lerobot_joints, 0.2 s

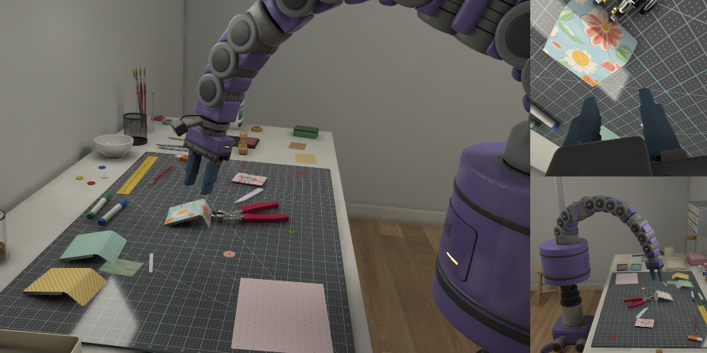R joints 34 23 -8 15 18 14 88, 647 -238 118, 19 5 -98, -86 49 -14, 40. Torso joints 148. Base. Camera 436 741 524, 6 -93 -35, -99 -9 7
{"j1.pos": 33.8, "j2.pos": 23.1, "j3.pos": -8.0, "j4.pos": 15.3, "j5.pos": 18.4, "j6.pos": 13.6, "j7.pos": 87.8, "grip.pos": 42, "t1.pos": 148.5, "forward.pos": 0.0, "left.pos": 0.0, "turn_left.pos": 0.0}

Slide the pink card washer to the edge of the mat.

{"j1.pos": 34.9, "j2.pos": 23.0, "j3.pos": -10.5, "j4.pos": 14.8, "j5.pos": 15.6, "j6.pos": 15.6, "j7.pos": 75.1, "grip.pos": 42, "t1.pos": 148.5, "forward.pos": 0.0, "left.pos": -0.1, "turn_left.pos": 0.0}
